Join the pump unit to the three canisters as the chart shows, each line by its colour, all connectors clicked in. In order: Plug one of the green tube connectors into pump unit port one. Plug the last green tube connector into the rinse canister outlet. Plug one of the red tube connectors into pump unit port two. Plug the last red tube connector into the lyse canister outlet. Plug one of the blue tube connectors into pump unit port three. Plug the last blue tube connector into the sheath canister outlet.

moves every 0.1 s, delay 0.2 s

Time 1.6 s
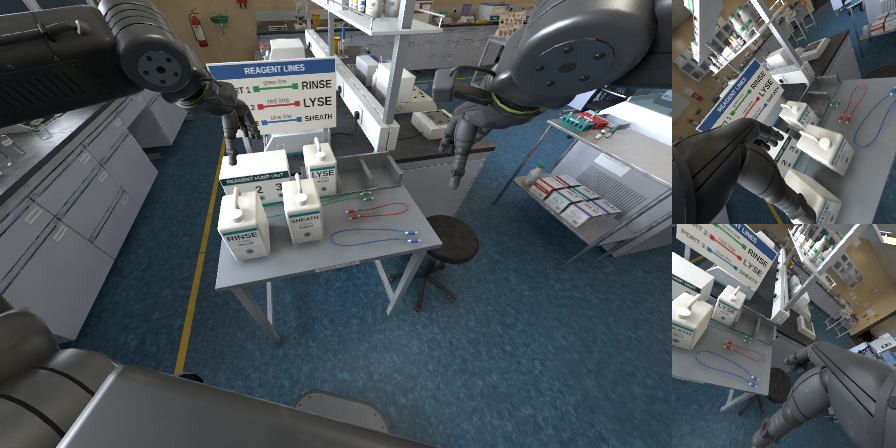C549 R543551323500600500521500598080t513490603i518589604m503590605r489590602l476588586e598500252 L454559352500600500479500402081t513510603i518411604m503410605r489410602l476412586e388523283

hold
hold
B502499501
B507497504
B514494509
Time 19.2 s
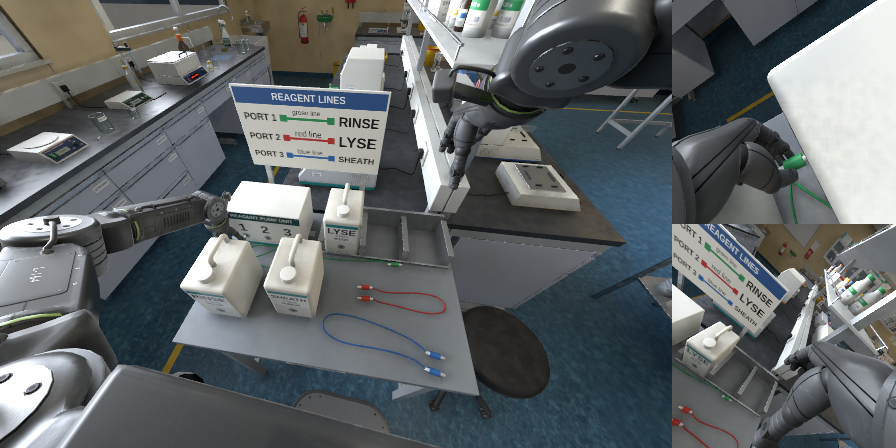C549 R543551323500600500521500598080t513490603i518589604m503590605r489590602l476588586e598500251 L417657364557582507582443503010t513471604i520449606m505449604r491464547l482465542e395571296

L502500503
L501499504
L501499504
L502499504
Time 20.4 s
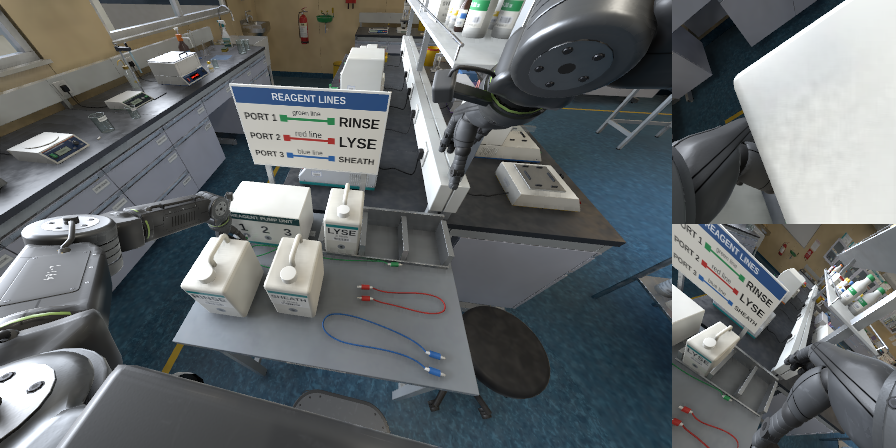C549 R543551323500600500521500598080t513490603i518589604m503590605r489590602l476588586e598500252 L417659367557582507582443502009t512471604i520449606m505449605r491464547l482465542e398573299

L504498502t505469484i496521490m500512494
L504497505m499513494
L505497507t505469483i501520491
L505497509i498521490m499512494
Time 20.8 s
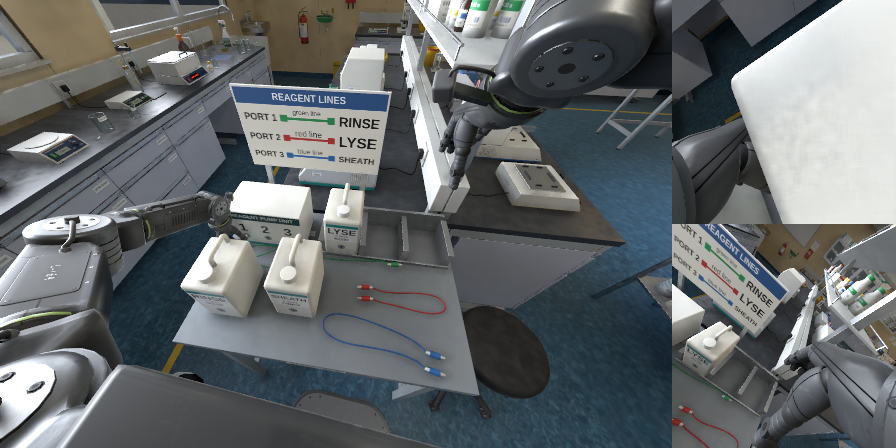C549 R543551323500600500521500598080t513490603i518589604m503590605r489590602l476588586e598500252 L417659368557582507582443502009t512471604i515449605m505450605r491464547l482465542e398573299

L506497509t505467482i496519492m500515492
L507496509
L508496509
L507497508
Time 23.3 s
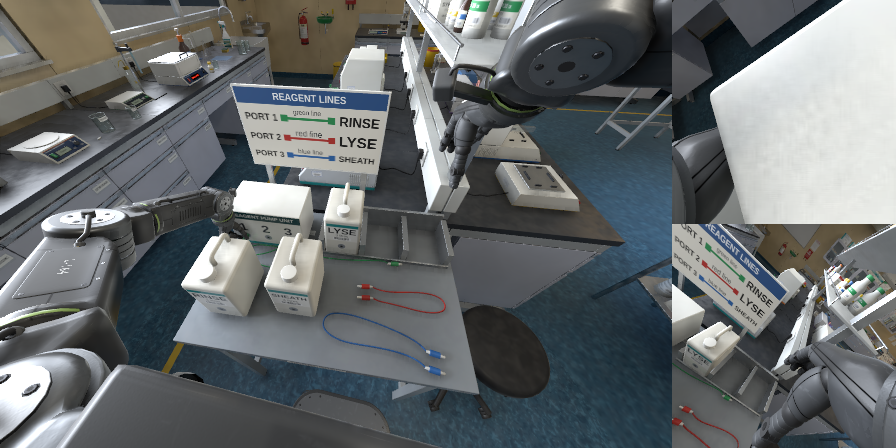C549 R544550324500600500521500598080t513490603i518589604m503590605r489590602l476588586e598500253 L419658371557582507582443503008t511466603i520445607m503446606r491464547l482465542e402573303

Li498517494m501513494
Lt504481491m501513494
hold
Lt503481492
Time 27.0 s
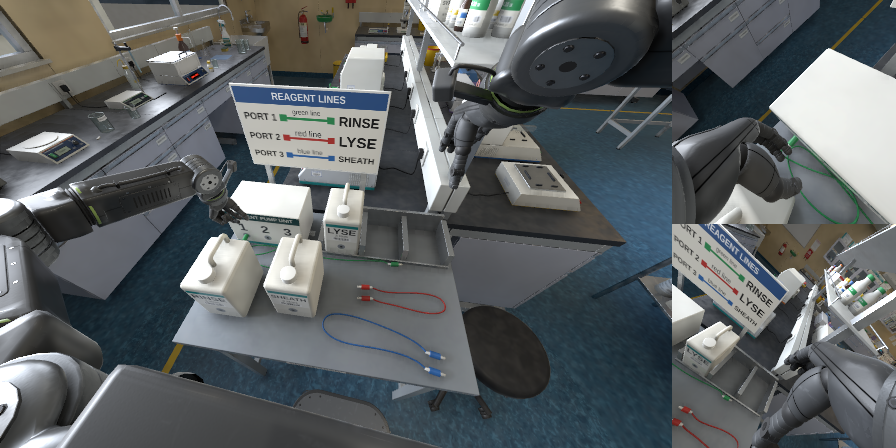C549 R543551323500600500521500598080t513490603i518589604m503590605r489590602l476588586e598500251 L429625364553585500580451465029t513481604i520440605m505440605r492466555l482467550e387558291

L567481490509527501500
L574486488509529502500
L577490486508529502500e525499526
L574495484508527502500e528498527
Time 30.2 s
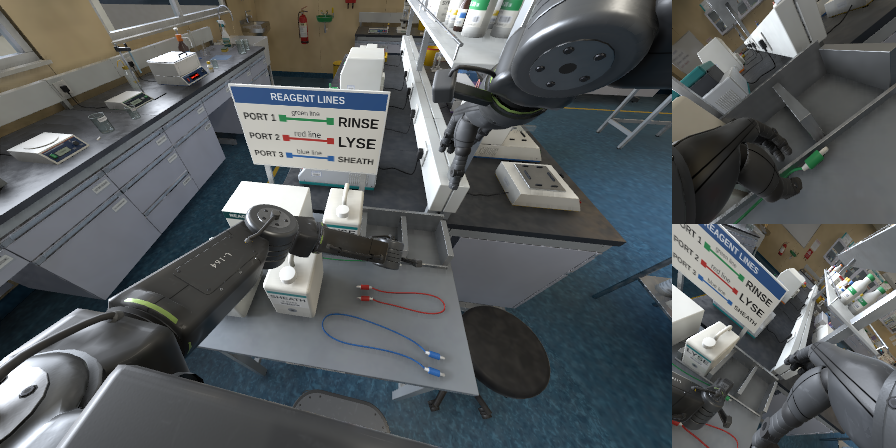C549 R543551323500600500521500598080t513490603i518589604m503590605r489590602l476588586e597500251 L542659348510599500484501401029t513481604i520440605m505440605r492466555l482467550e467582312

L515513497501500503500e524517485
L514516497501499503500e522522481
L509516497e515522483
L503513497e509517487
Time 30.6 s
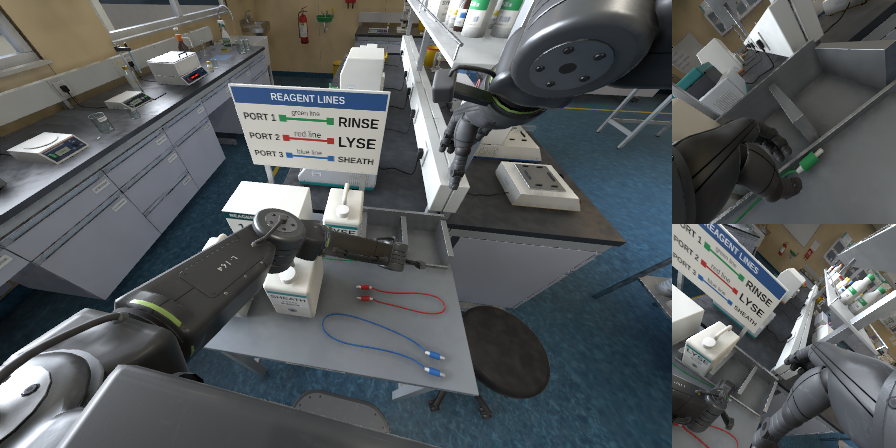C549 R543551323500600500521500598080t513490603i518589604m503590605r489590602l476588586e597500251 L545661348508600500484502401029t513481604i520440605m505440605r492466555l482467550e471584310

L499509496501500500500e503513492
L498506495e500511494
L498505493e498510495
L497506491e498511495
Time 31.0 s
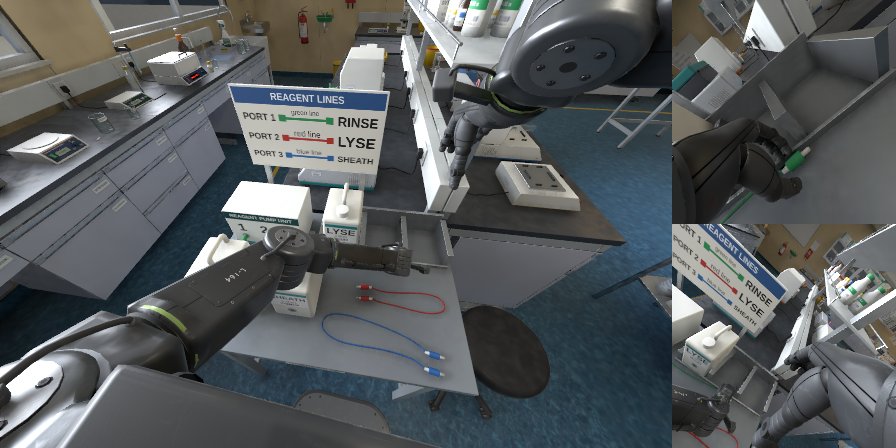C549 R543551323500600500521500598080t513490603i518589604m503590605r489590602l476588586e597500251 L547666347506600501485502401029t513481604i520440605m505440605r492466555l482467550e474590305

L497507490e497511494
L497508489i500505500e497510495
L498508491i500508500e499508495
Li499511499
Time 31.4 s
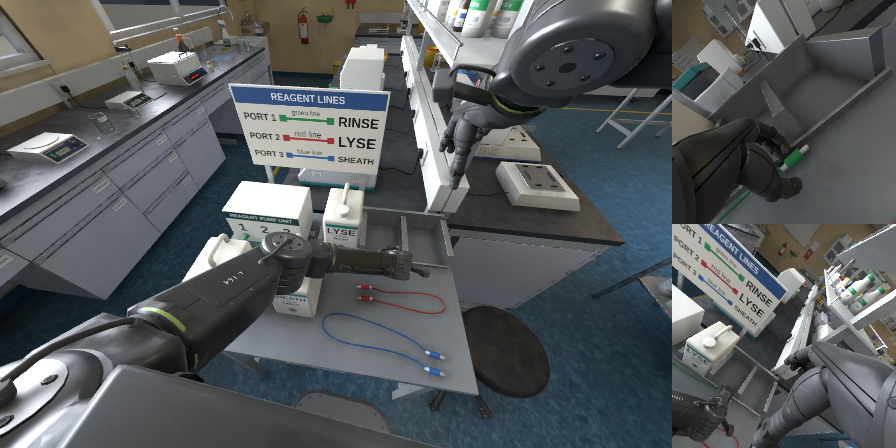C549 R543551323500600500521500598080t513490603i518589604m503590605r489590602l476588586e597500252 L547666346507600503485504401032t513481604i520434605m505440605r492466555l482467550e473593304

Li499514499
Li499517498
Li498518498
Li498520497
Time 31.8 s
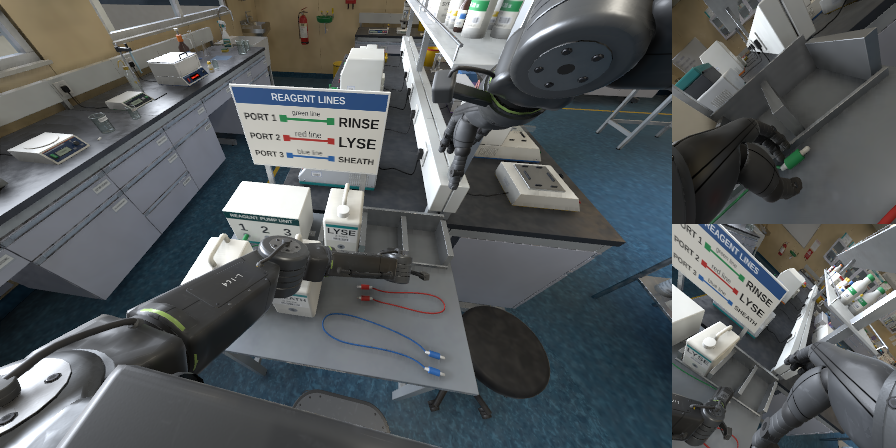C549 R543551323500600500521500598080t513490603i518589604m503590605r489590602l476588586e597500252 L547667345507600504485505401034t513482604i521431606m505440605r492466555l482467550e472594304

L499507496i498522497
L499499501i499509498e500503498
L499490505i501495501e498502499
L499491505i501490502e498504498
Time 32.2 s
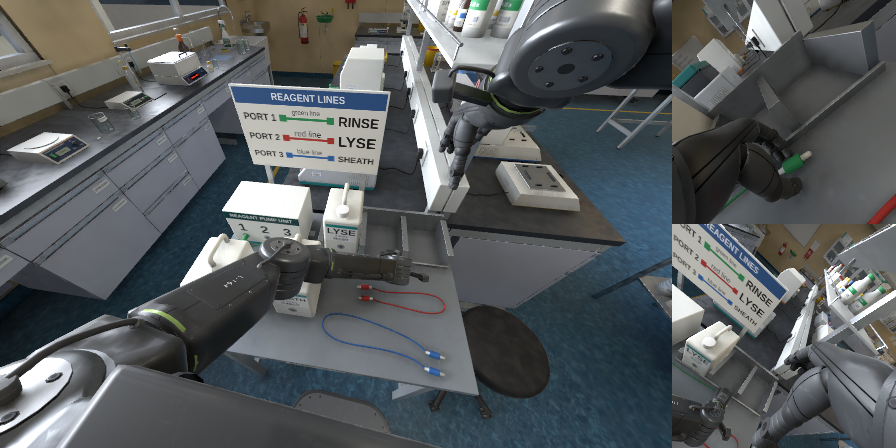C549 R543551323500600500521500598080t513490603i518589604m503590605r489590602l476588586e597500252 L547669344507600502485503401024t513481604i519448604m505441605r492466555l482467550e472595303

L498495503e500505497
L498501500e500507495
L498504498500500499500i500498500e499508494
L498505496500500497500
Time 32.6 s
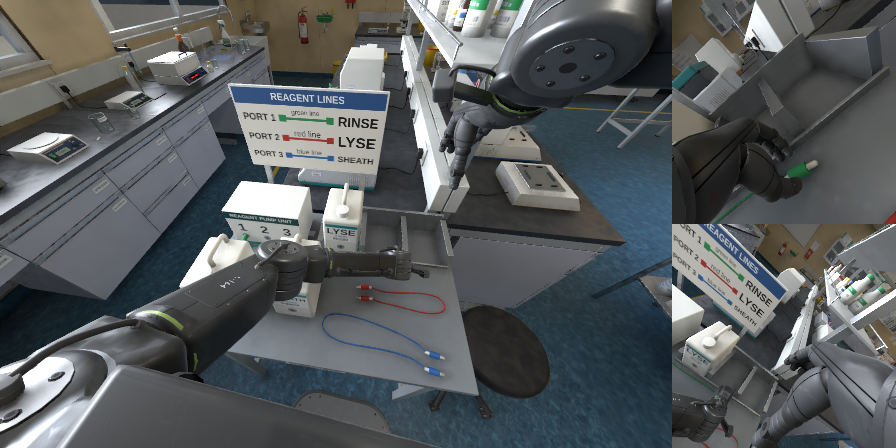C549 R543551323500600500521500598080t513490603i518589604m503590605r489590602l476588586e597500251 L547666345506600501484502401027t513481604i520442605m505440605r492466555l482467550e471596302

L497506495500500495500
L496505495499500493500
L496504496499500492500
L497504496
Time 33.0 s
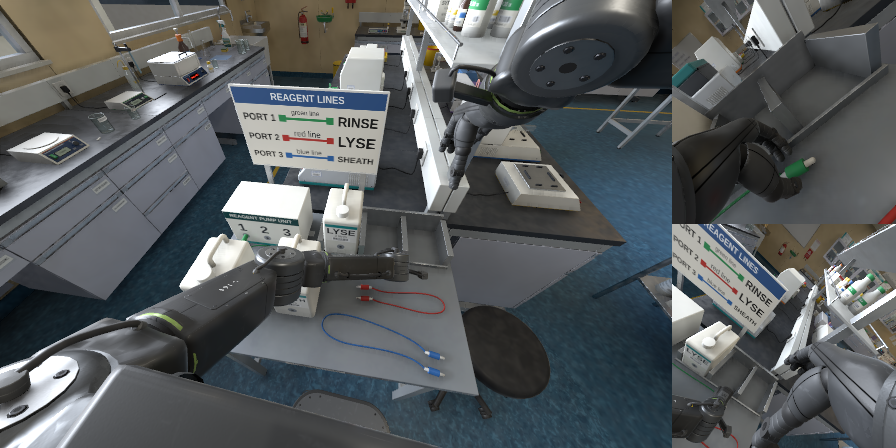C549 R543551323500600500521500598080t513490603i518589604m503590605r489590602l476588586e597500251 L546668345509600501485502401028t513481604i520440605m505440605r492466555l482467550e470598301

hold
hold
hold
hold
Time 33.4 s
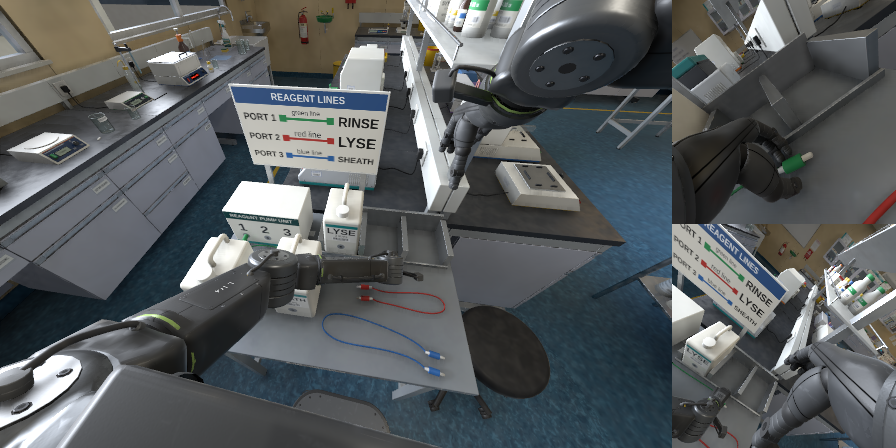C549 R543551323500600500521500598080t513490603i518589604m503590605r489590602l476588586e597500252 L546669344515599500485503401028t513481604i520440605m505441605r492466555l482467550e467600301

Lt500498500i500501500m500501500
Lt500495500i500504500m500504500
hold
Lt500496500i500504500m500504500
Lt500496500i500504500m500504500
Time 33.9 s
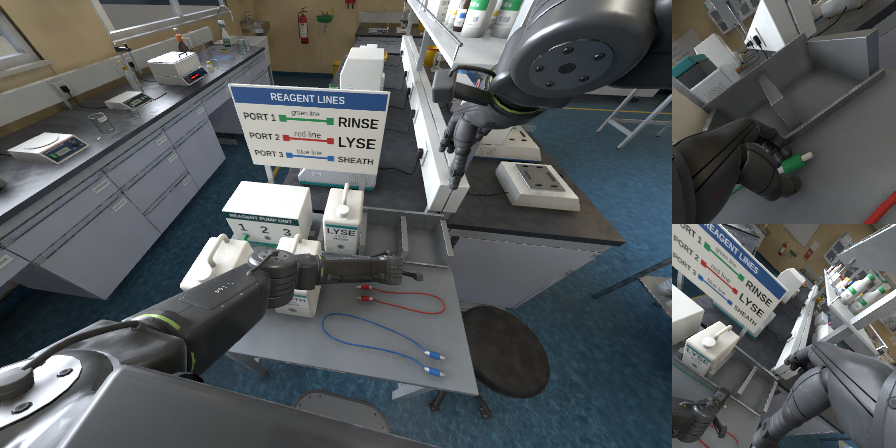C549 R543551323500600500521500598080t513490603i518589604m503590605r489590602l476588586e597500252 L546669344516599500485503401023t513479604i520442605m505443605r492466555l482467550e467600301

Li500504500
Lt500497500i500504500m500504500
Lt500496500i500504500m500504500
Lt500501500i500504500m500499500
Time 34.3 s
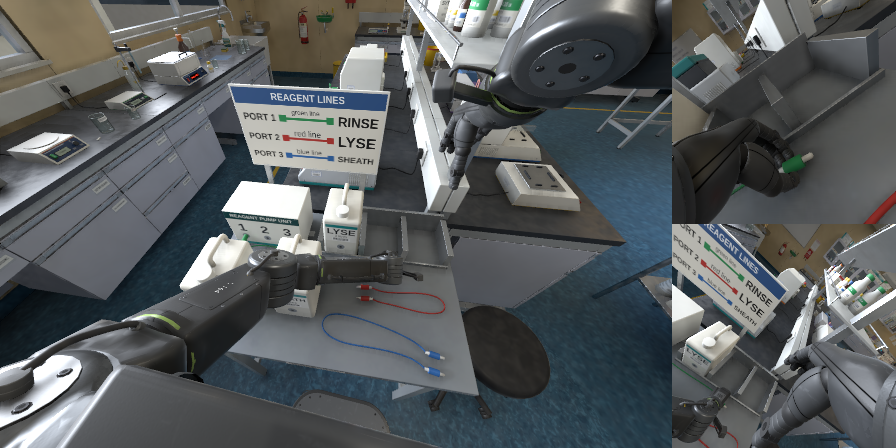C549 R543551323500600500521500598080t513490603i518589604m503590605r489590602l476588586e597500252 L546669344516599500485503401015t513475604i520447605m505447605r492466555l482467550e467600301

Li500505500
Lt500492498i499503499m500503499
Lt501483495i499506498m500507498r500500498l500500498
Lt503475491i498509496m500511496
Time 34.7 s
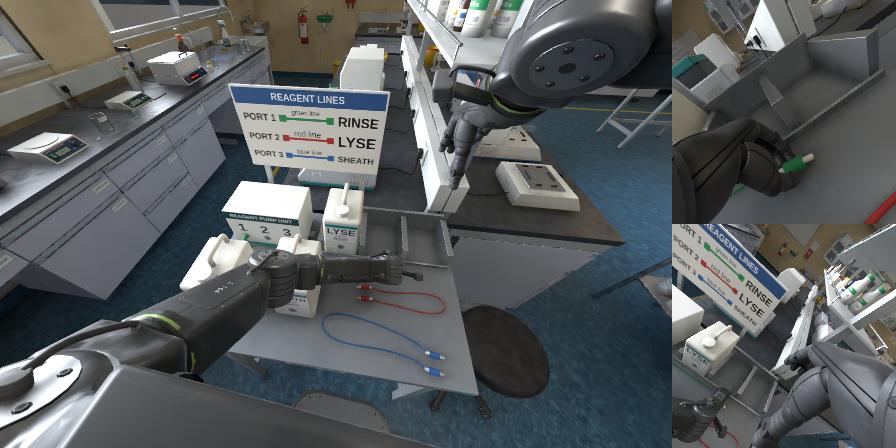C549 R543551323500600500521500598080t513490603i518589604m503590605r489590602l476588586e597500252 L546669344516599500485502401014t513476604i520450606m505447605r492466555l482467550e467600301

Lt503478491i498510496r500500498l501500498
Lt502485495i498508497m499507497r500500498l501499498
Lr500500498
Lr500500498l500500498
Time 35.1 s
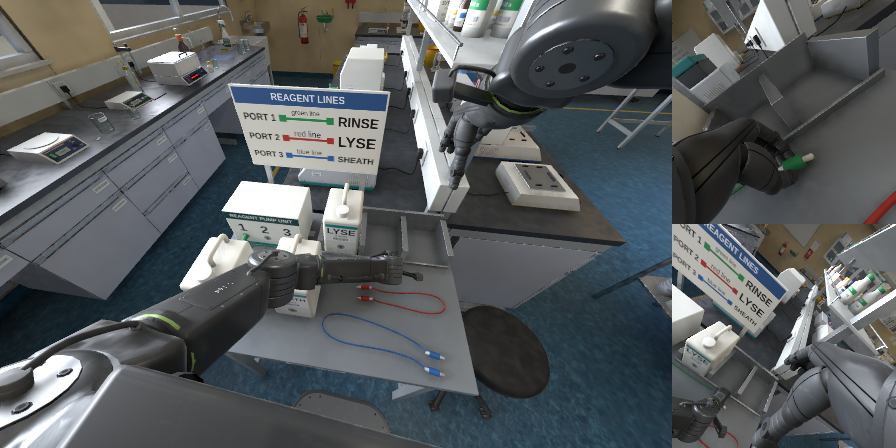C549 R543551323500600500521500598080t513490603i518589604m503590605r489590602l476588586e597500252 L546669344516599500485502401010t513471604i520449605m506449604r492466553l482467548e467600301

Lt502486495r500500498l500500498
hold
Li499509497r500500498l500500498
hold
L497500500r500499498l500499498
L497501500
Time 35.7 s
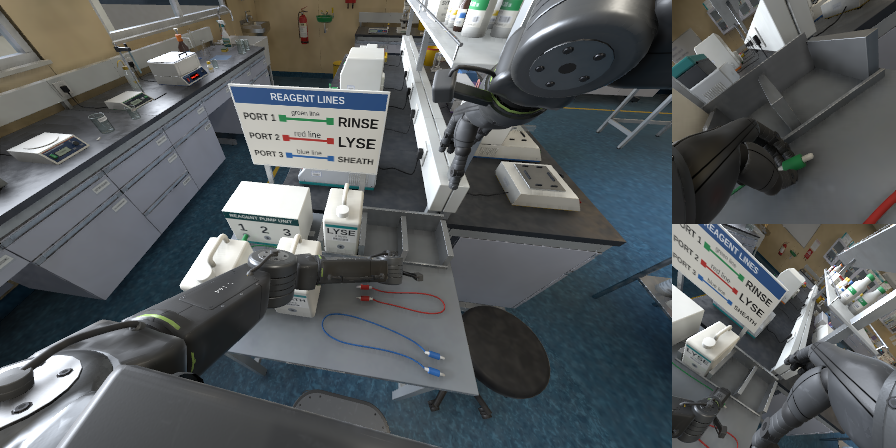C549 R543551323500600500521500598080t513490603i518589604m503590605r489590602l476588586e597500252 L546669344516599500485502401010t512472604i520449605m504450604r492466550l482466545e467600301

hold
Lt502485495r500499499l500499499
Lt502483494i498511496m500508497
Lt503481493
Lt503480492i497512495m500509497
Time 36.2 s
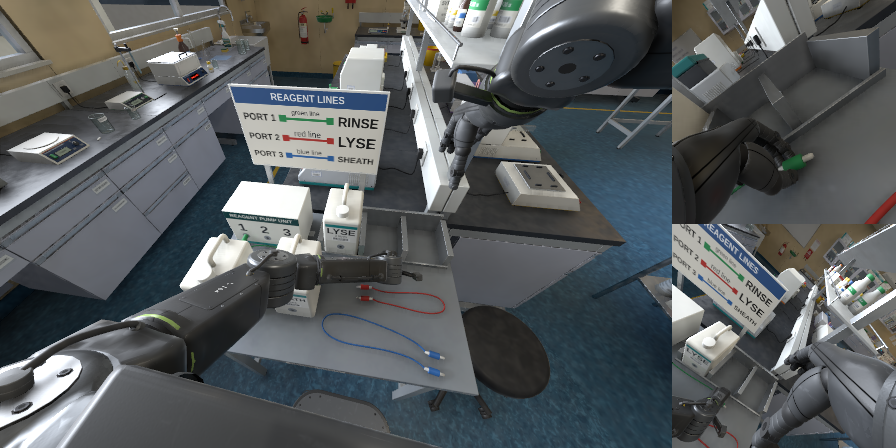C549 R543551323500600500521500598080t513490603i518589604m503590605r489590602l476588586e597500252 L546670344516599500485503401010t513472604i521449605m504450604r492464548l482465543e466600301

L498498500500501499500
L498490500
L497481500501503497500
L496470502502506493500t502484494i499510496m500506497
L494465503502510489500t502485495
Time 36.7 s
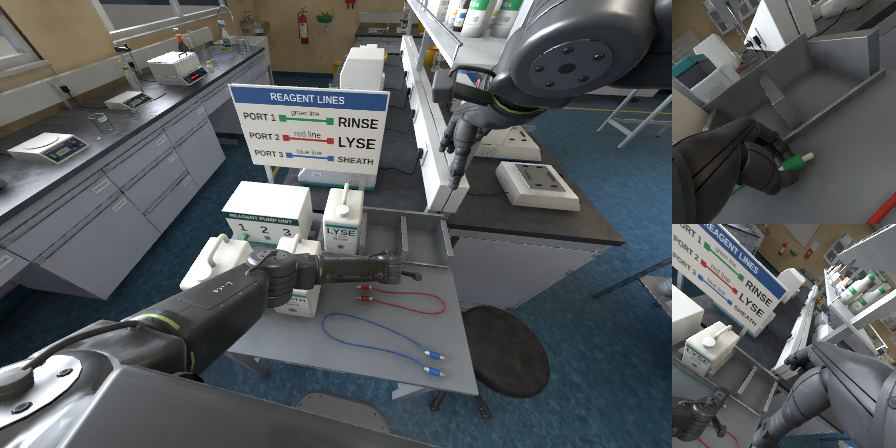C549 R543551323500600500521500598080t513490603i518589604m503590605r489590602l476588586e597500252 L545669344516599500484503401009t513472604i519450605m504450605r492464547l482465543e465600301

L493464505502514486500t502483494i498511496m500507497
L492464507501517485500t502481492i498512495m500508496e461486515
L491464508500519483500t502479492m500509496e460482515
L490462509499520482500e462476516
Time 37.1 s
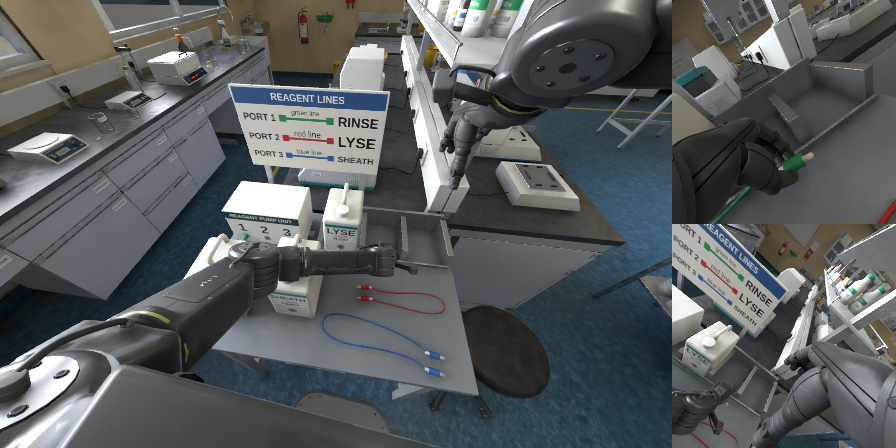C549 R543551323500600500521500598080t513490603i518589604m503590605r489590602l476588586e597500251 L545659345525597500476506403009t513472604i520450605m504450605r492464547l482465543e456598305

L490457511496520483500i497511496
L489452512494518487500
L489448512491512494500
L490446511488505502500
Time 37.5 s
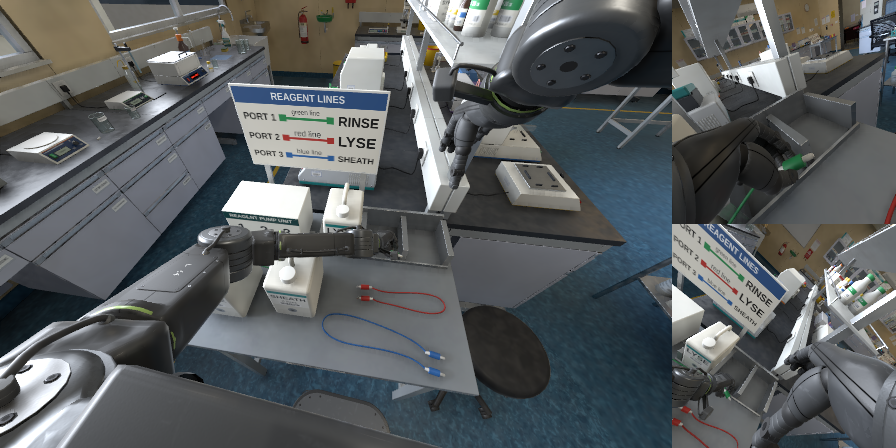C549 R543551323500600500521500598080t513490603i518589604m503590605r489590602l476588586e597500251 L543647348542590492457512411009t513472604i521450605m505450605r492464547l482465542e444591310

L492445509485498512500e507437520
L495447505483492520500e519440516
L497452500484486524500e528444512
L499460495486482526500
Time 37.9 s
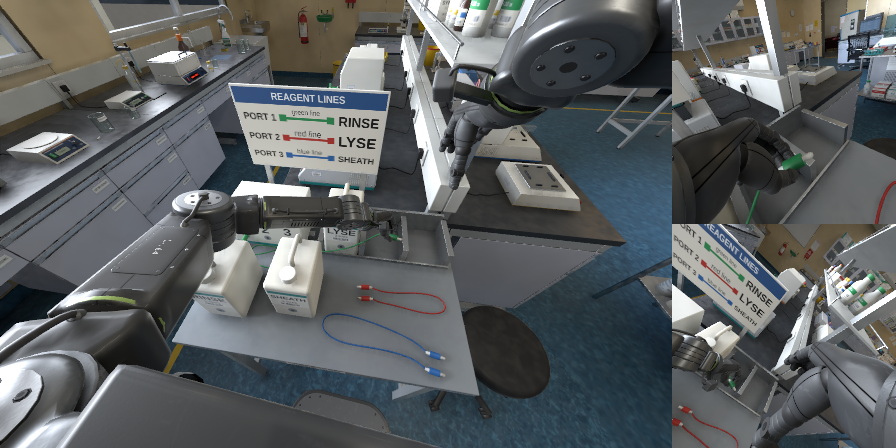C549 R543551323500600500521500598080t513490603i518589604m503590605r489590602l476588586e597500251 L540630351542588478450502414009t513471604i519449605m505450605r492464547l482465542e440574317

L500467493488480525500
L500474493490480523500
L501480493493482519500
L501485494495485514500
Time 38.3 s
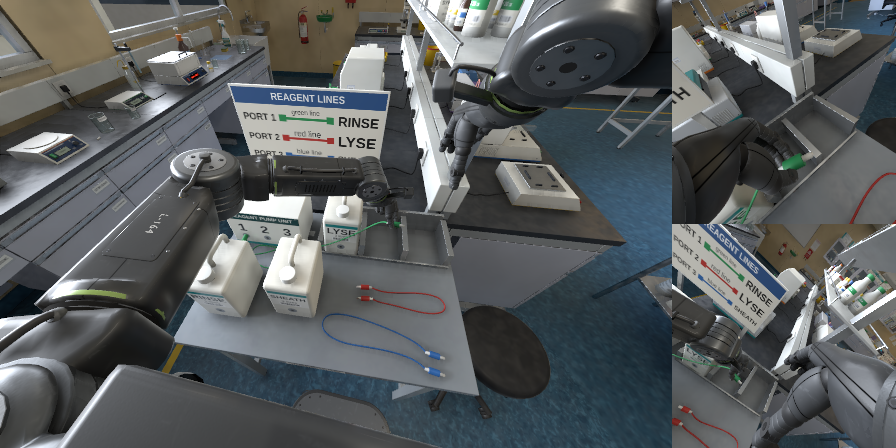C549 R543551323500600500521500598080t513490603i518589604m503590605r489590602l476588586e597500251 L538616351523592468468476408009t513471604i519449605m505450605r492464547l482465542e449557320

L500491495497491509500
hold
L499498498t502484494i499510497m500508497r499499499
Lt501485495i499509497m500507497
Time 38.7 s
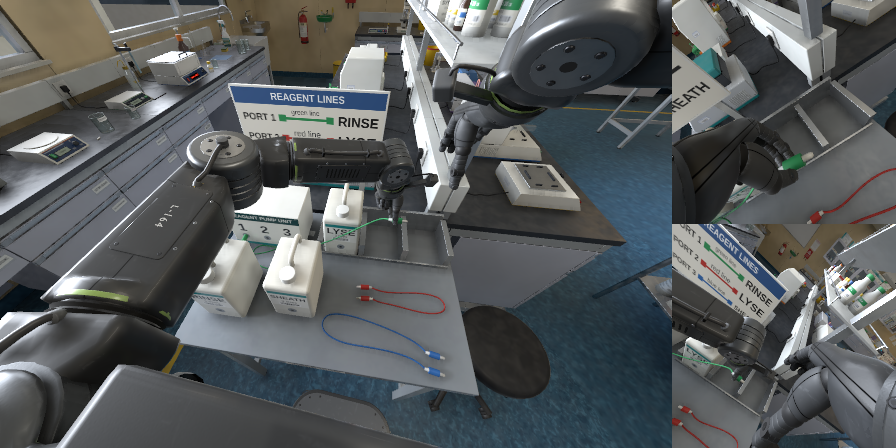C549 R543551323500600500521500598080t513490603i518589604m503590605r489590602l476588586e597500251 L538611349512593465490466406009t513471604i519449605m505450605r492464547l482465542e458552320

hold
hold
B500505503
B499515508
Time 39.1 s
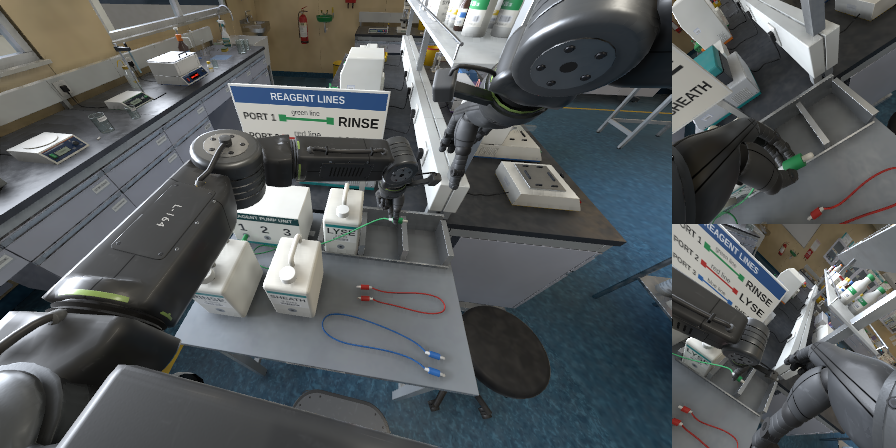C549 R543551323500600500521500598080t513490603i518589604m503590605r489590602l476588586e597500251 L538611349511593465492465407010t513472604i520449606m505450605r491464547l482465542e459551319

B498529514
B497541521
B496551526
B495557530
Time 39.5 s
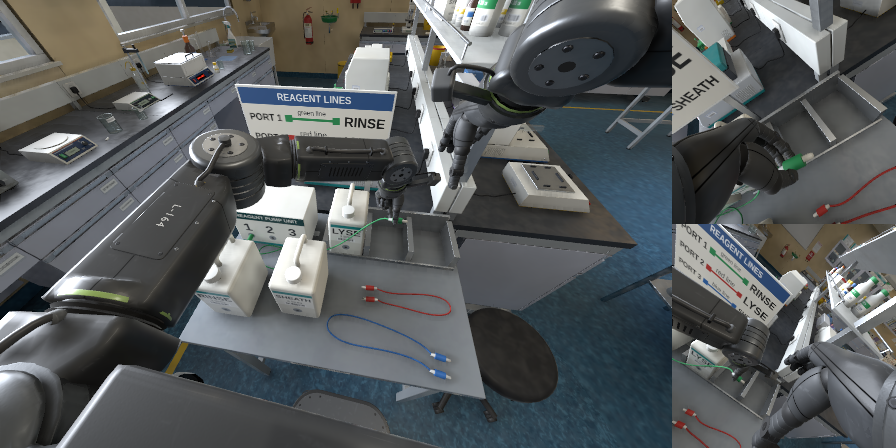C549 R542551323499600500521500598080t513490603i518589604m503590605r489590602l476588586e593499252 L537611349510593465492465407010t513472604i520449605m505450605r491463547l482465542e455551320

B494561532
B494562532
B494561531
B495555529
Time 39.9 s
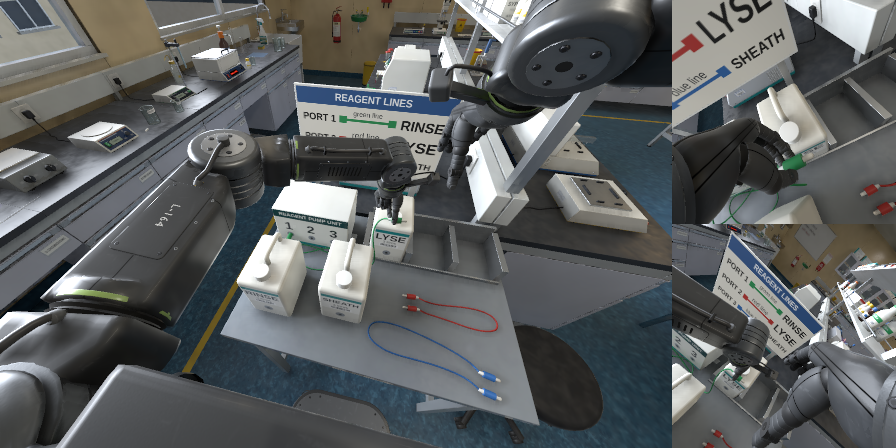C549 R543551323500600500521500598080t513490603i518589604m503590605r489590602l476588586e597499251 L538611349511593464491465407010t513472604i520449605m505450605r491463547l482465542e459551319

B496547525
B497537519
B498525512
Lt502485495 B499511506
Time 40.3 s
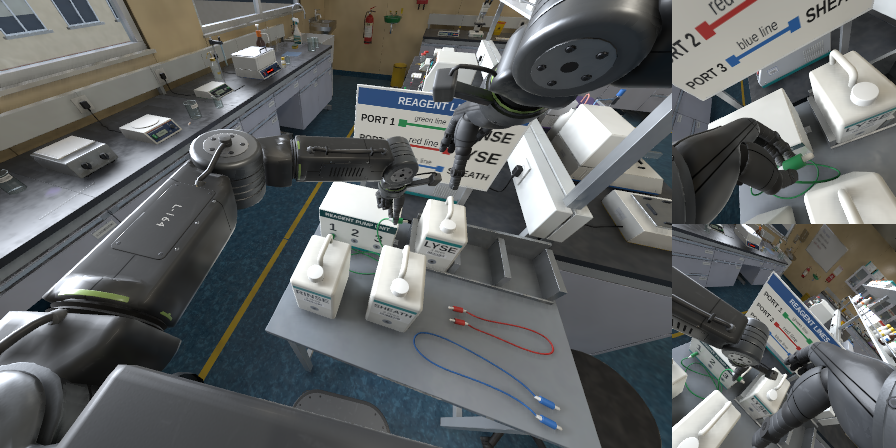C549 R543550323500600500521500598080t513490603i518589604m503590605r489590602l476588586e598500251 L539611349511593465491465407010t513472604i520449605m505450605r491463547l482465542e460551319

hold
hold
hold
hold
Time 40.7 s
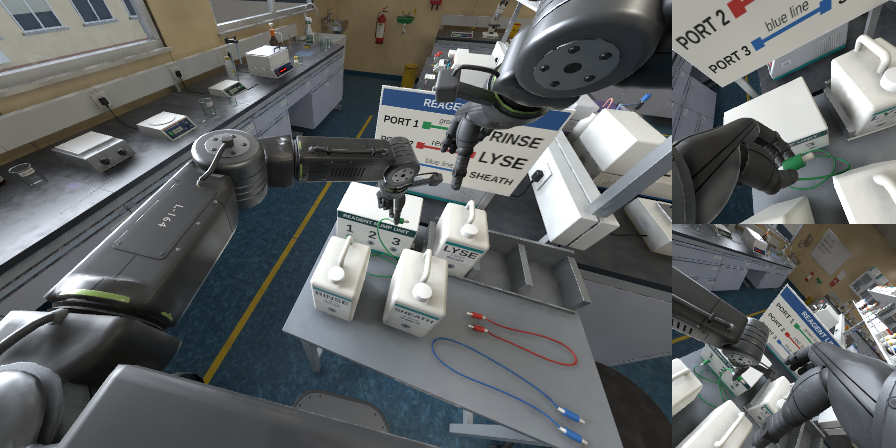C549 R544551323500600500521500598080t513490603i518589604m503590605r489590602l476588586e599500251 L539611349511593464491465407010t513472604i520449605m505450605r491463547l482465542e461551319

hold
hold
hold
hold
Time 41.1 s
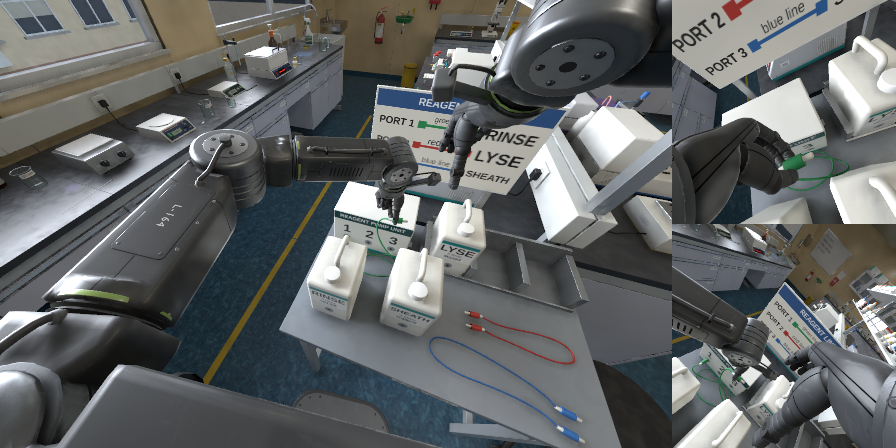C549 R543551323500600500521500598080t513490603i518589604m503590605r489590602l476588586e597500251 L538611349511593465492465407010t513472604i520449605m505450605r491463547l482465542e458551319

hold
Rr500499500
Ri501500500r500485501l500495502
Ri502500500m501500500r500459492l503472506
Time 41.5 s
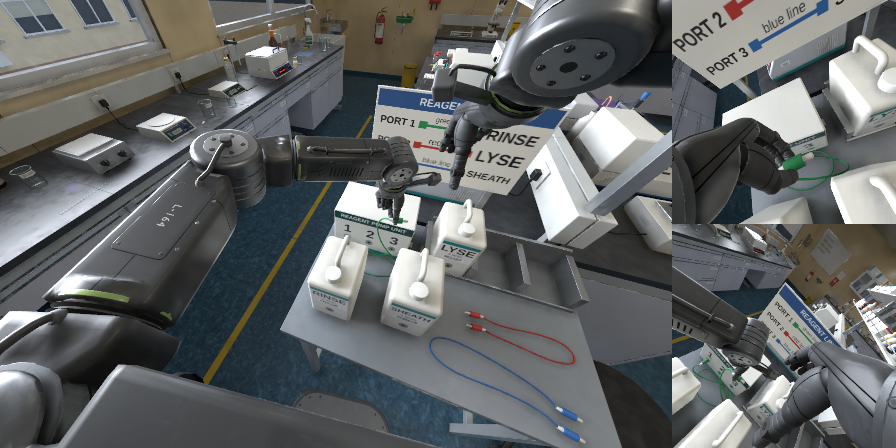C549 R543551323500600500521500598080t513490603i518589604m503590605r489590602l476588586e597500251 L538611349511593465492465407010t513472604i520449605m505450605r491463547l482465542e458551319

Rm502500500r502447467l506450491
Rr502461457l506451467
Rr502483462l503471460
Rl501493473
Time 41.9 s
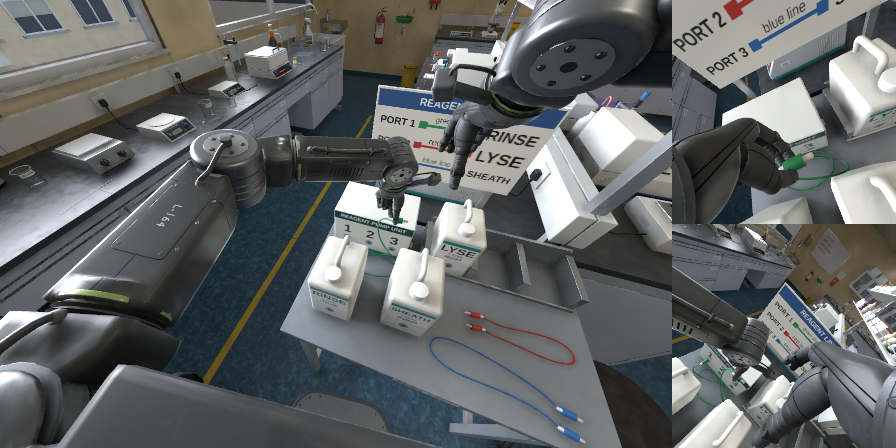C549 R543551323500600500521500598080t513490603i519589604m504590605r490551594l480561591e597500251 L538611349511593465491465407010t513472604i520449605m505450605r491463547l482465542e459551319

Rr500499493l501501489
Rt500502501i500495501m500498500 L498500498
Rt500507501i500492501m500492500r500500499l500501498 L495504489498497498500
Rt500510501m500489500 L490510478496494496500
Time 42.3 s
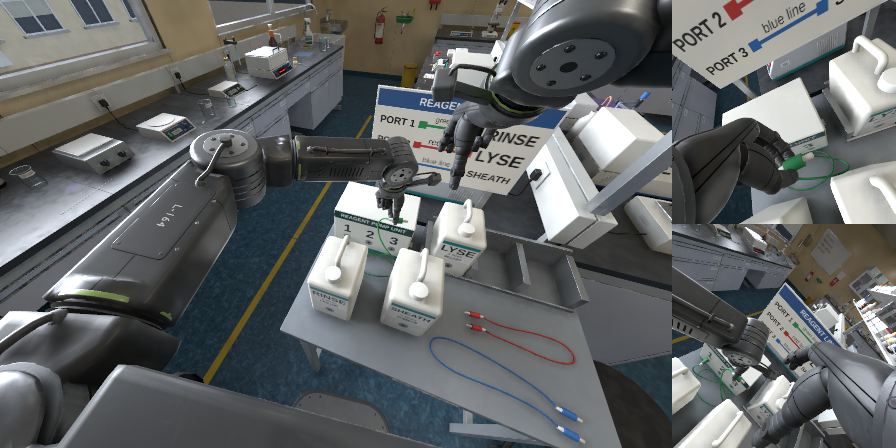C549 R543551323500600500521500598080t513489603i520589604m505590605r492534557l482532552e597500251 L538611349511593465492465407010t513472604i520449605m505450605r491463547l482465542e459551319

Rt500507501i500495500m500495500 L487517464494490494500
R497501499i500499500 L484520455492487492500t503483494i498510497
R490511503498500502500t500508501i500495501m500497500r500500499l501500499 L483520450490486492500t503481493i498511496m500509496e471512501
R481526508496500504500t500501500i500499500m500498500r500501500l501500500 L483517449489486492500t503479492i498512496e471513499
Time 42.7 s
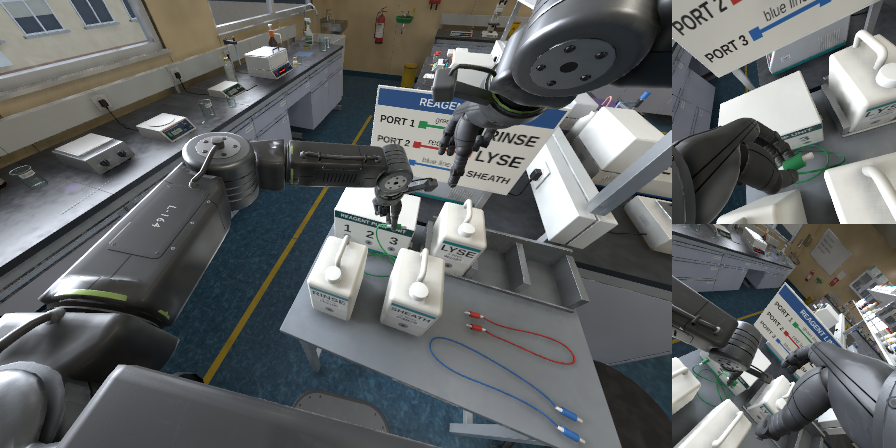C549 R543551323500600500521500598070t513498605i520581605m505580605r492534556l482533550e597500251 L536614344516591462495463407010t513472604i520449605m505450605r491463547l482465542e454553320

R472543513493500507500t500505500i500497500m500497500r500500499e484510535 L484512451489486493500t503478491i498513495m500510495e474512499
R466556517492501509500t500514500i500492500m500493500r500500498l500500498e480515544 L485508452489486493500t502478491e476512498
R462567520491501510500t500498500i500501500m500499500r500500501l500499500e478526549 L486506453489485495500e480511498
R461572521490501511500m500501500r500500501l500500501e476532551 L487503454488485496500e483509498
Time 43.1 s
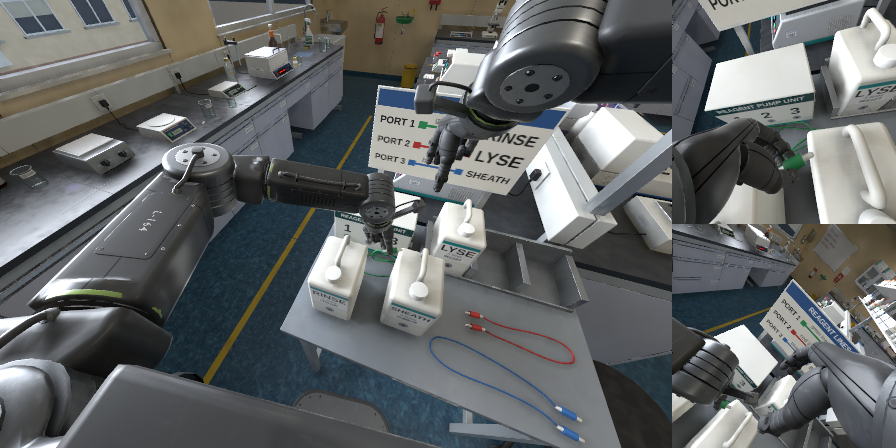C549 R539558325496600496521505598064t513502605i520578606m505579605r492534555l482533550e594501257 L532620328531585457506453412009t513471604i521449606m505450605r491463547l482465542e445558320

R461575519490501512500t500491499l500500501e475538551 L488502454489485497500
R462576518490502512500e476544549 L489501455489485497500
R465575515491502511500e476546544 L490502456490486498500
R469574513492502510500e477548539 L490503458489486498500
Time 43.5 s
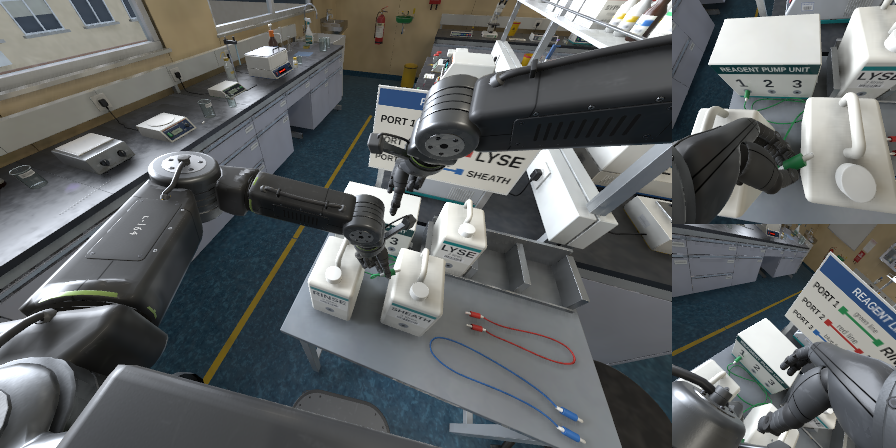C549 R526580332485598484521519596064t513501605i520578606m505578605r492534556l482533550e587509273 L528621313543577453517442420009t513471604i521449606m505450605r491463547l482465542e439560319

R475566510494502508500e481544530 L489505459489486499500
R481555507496501506500e484538523 L487507460488485499500
R488543504498501504500e489531516 L484510462487485499500
R493534502499501503500e493525511 L481514464485485498500
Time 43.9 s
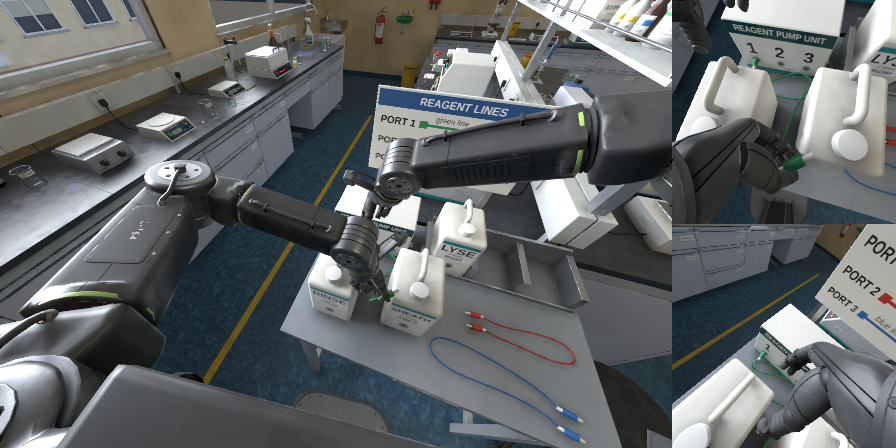C549 R515604337474593475520531593065t513500604i520579606m505579605r492534556l482533550e579524286 L525622299553570453528433432009t513471604i521449606m505450605r491463547l482465542e436564318

R496529500e496525509 L477518471484486497500
R498526500e501528507 L473522479483487497500
R498518499500500501500 L470526489483489496500
R499510499 L467528496484489495500
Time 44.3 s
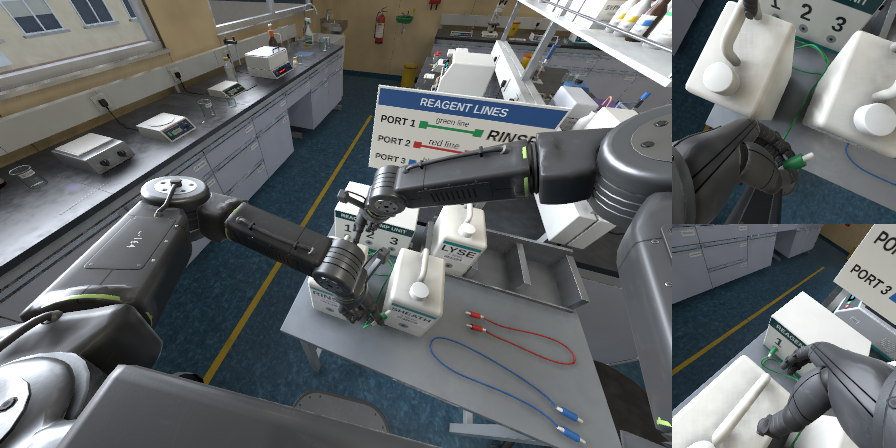C549 R512616338470591473519534592065t513500604i520579606m505579605r492534556l482533550e576533291 L519625288563562452537423449009t513471604i521450606m505450605r491463547l482465542e430570316

R500503499 L463531501485487494500t501484494i498510497m500508497
L460533504487483494500i498509497
L457535504489478494500
L457535504491474494500
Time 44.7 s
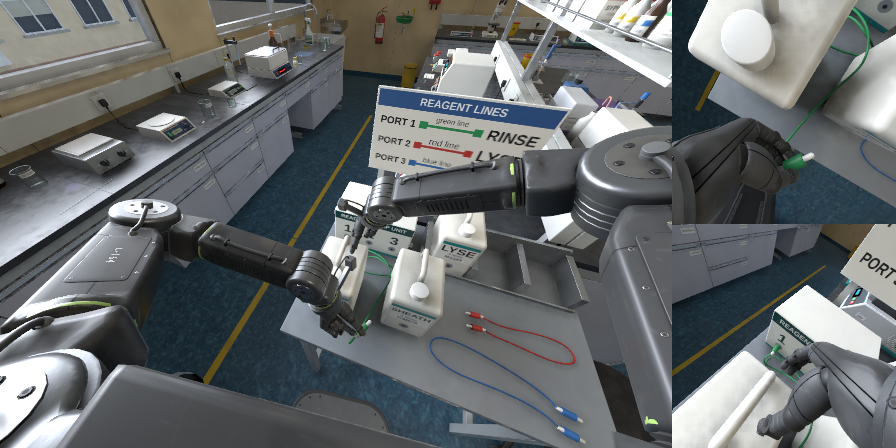C549 R511621338469591472519534592065t513500604i520579606m505579605r492534556l482533550e577538292 L509634285572549451538413469009t513471604i521450606m505450605r491463547l482465542e415576309

L459532502493473495500
L463528500495473496500
L469522498496475498500
L476517497497478499500
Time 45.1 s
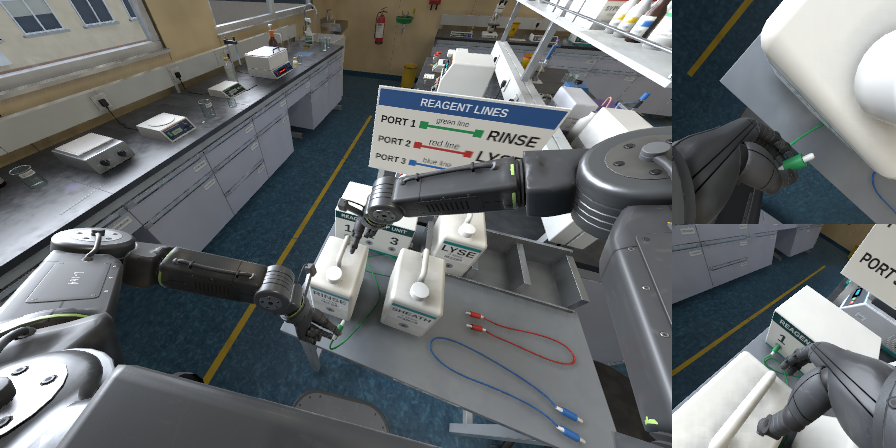C549 R512621338469591473519534592065t513500604i520579606m505579605r492534556l482533550e578538292 L496645288586538467537408490009t513471604i521449606m506450605r491463547l482465542e398580296

L485510497499485499500e486504479
Le492504487
hold
L500500499
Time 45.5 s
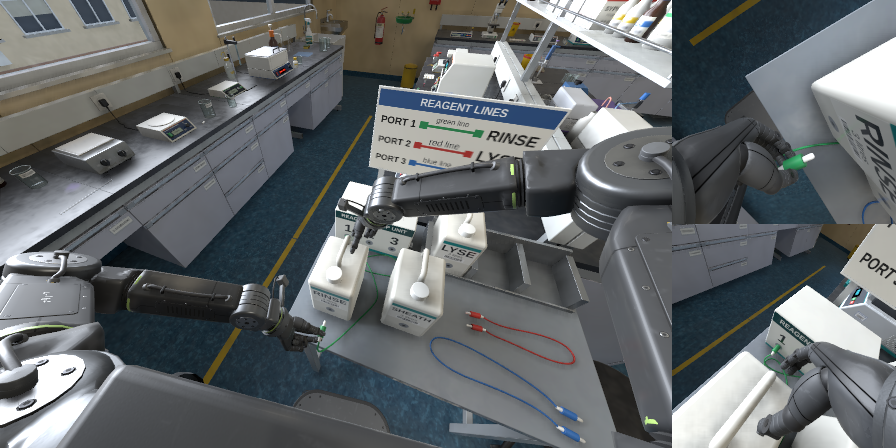C549 R512621339469591473519534592065t513500604i520579606m505579605r492534556l482533550e578538292 L487652288593535489536407503009t513471604i521449606m506450605r491463547l482465542e390581286

hold
hold
hold
hold
R501499497 L502499498
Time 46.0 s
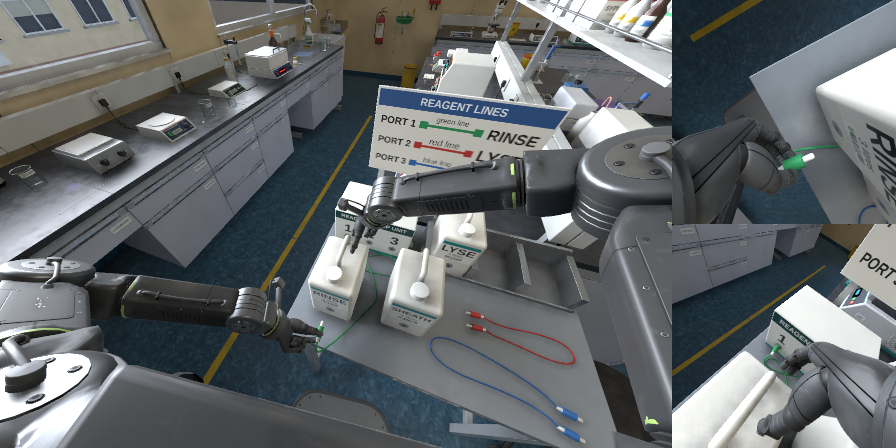C549 R512621338469591473519534592065t513500604i520579606m505579605r492534556l482533550e578538292 L487652288593535491536407504009t513471604i521449606m506450605r491463547l482465542e389581284

hold
hold
L502500499
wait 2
R501499499
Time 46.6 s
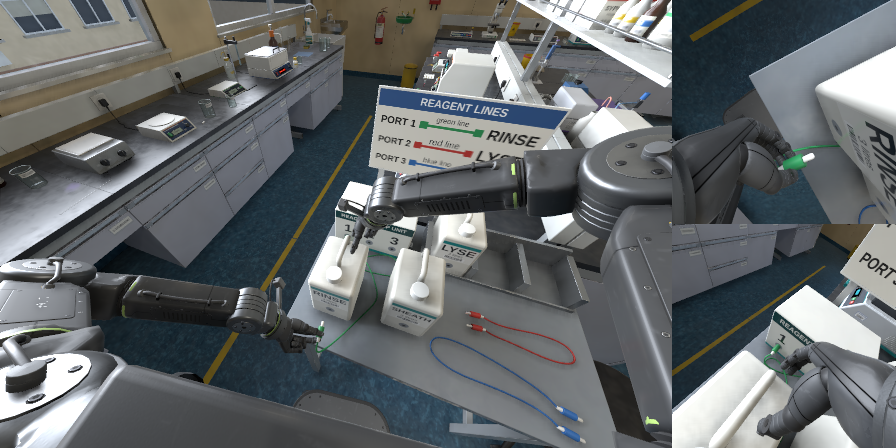C549 R512621338469591473519534592065t513500604i520579606m505579605r492534556l482533550e578538292 L487652288593535491536407504009t513471604i521449606m506450605r491463547l482465542e389581284

R501501499 L501501502499501501500
R501506500500499500500 L504504511496503502500
R501512500 L506508519493505502500
R500514499 L508512523492507502500
R500513497 L508514522492507502500
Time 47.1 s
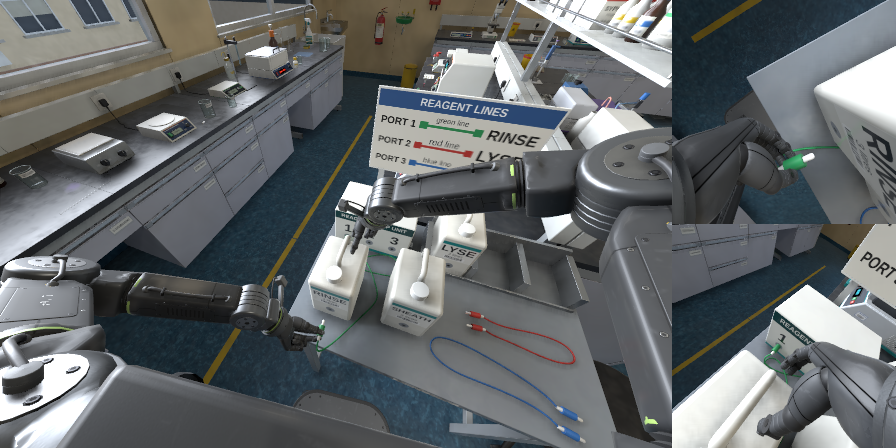C549 R512622339469591472519534592065t513500604i520579606m505579605r492534556l482533550e578539292 L488653290593536489537407505009t513471604i521449606m506450605r491463547l482465542e390581286

R499509494 L507514517493506502500t502482493i497511496m499510495
R498504492 L505511511495504501500t502480492i497512496
R498501491 L503508506t503478491i497513495m499511495
R498500492 L502504504t502480493i498512496m500510496
